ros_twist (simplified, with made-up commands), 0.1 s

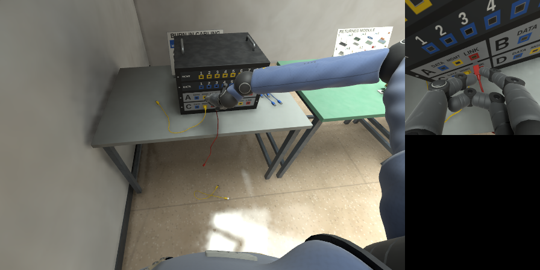R 891 -172 940, 75 10 -66, -21 -90 -38, 0, tips 0 -1 170, 15 23 180, -15 -24 120. Base. Head -7 49. Camera 134 -17 1563, 64 -8 -76, -13 -99 0

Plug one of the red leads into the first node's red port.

twist: {linear: {x: 0.003, y: 0.002, z: -0.003}, angular: {x: 0.00, y: 0.00, z: 0.00}}
gripper: {position: 0.001}
thumb: {thumb_x: 0.000, thumb_y: 0.000, thumb_z: 0.000}
index: {index_x: 0.000, index_y: 0.000, index_z: 0.000}
middle: {middle_x: 0.000, middle_y: 0.000, middle_z: 0.000}
cmd_vel: {linear: {x: 0.000, y: 0.000}, angular: {z: 0.00}}
head: {pan: 0.00, tilt: 0.00}
